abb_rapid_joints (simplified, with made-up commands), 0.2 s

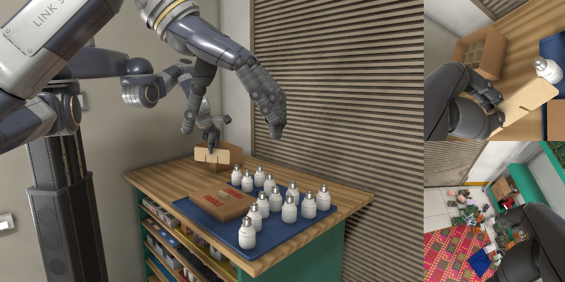R joints 67 94 -48 94 80 -98 23, 482 -344 436, 0 0 -100, 100 0 0, 96, tips 15 -12 123, 21 106 124, 4 106 125, -13 107 122, -28 104 102. L joints 72 102 -112 132 63 -101 138, 290 373 185, -13 8 -99, -20 -98 -6, 0, tips 15 -40 123, 24 -52 125, 5 -53 125, -10 -42 56, -22 -42 51. Torso joints 669. Base. Camera 540 -701 510, -22 94 -25, 98 21 -4
T_ROB_R: MoveAbsJ [67.2,93.9,-47.8,93.5,80.2,-98.4,23.0], v10, fine, tool0;
T_ROB_R: g_MoveTo 96.0;
T_ROB_R: Set_thumb [14.9,-12.0,123.1];
T_ROB_R: Set_index [21.1,105.6,124.2];
T_ROB_R: Set_middle [3.9,106.3,125.3];
T_ROB_R: Set_ring [-12.6,106.7,121.6];
T_ROB_R: Set_little [-28.1,104.4,102.2];
T_ROB_L: MoveAbsJ [71.9,101.7,-112.1,132.0,62.8,-101.2,137.6], v10, fine, tool0;
T_ROB_L: g_MoveTo 0.0;
T_ROB_L: Set_thumb [14.7,-39.5,123.5];
T_ROB_L: Set_index [23.8,-52.2,125.2];
T_ROB_L: Set_middle [5.4,-52.8,125.0];
T_ROB_L: Set_ring [-10.4,-42.1,55.8];
T_ROB_L: Set_little [-22.1,-42.2,50.8];
Set_torso [668.8];
Set_base [0.0,0.0,0.0];

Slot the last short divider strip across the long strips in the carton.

T_ROB_L: MoveAbsJ [81.1,102.7,-112.5,126.4,61.0,-97.0,130.9], v300, fine, tool0;
T_ROB_L: Set_thumb [16.8,-54.2,117.6];
T_ROB_L: Set_index [21.9,-44.7,122.1];
T_ROB_L: Set_middle [5.1,-45.3,121.1];
T_ROB_L: Set_ring [-10.6,-42.4,55.7];
T_ROB_L: Set_little [-21.7,-42.2,50.7];
Set_base [0.1,0.0,0.0];
